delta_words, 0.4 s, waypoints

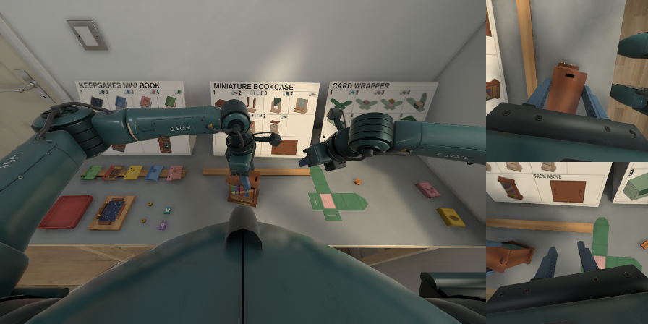R 204 377 322, -13 89 44, 96 0 27, 40. L 18 409 289, 17 98 -3, -22 1 -98, 59. Base. Head 0 50. Camera 542, 0 76 65, 100 0 0

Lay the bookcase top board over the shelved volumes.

R right 0 L down 3 near 1 tipaway 0 close 2 B500500500
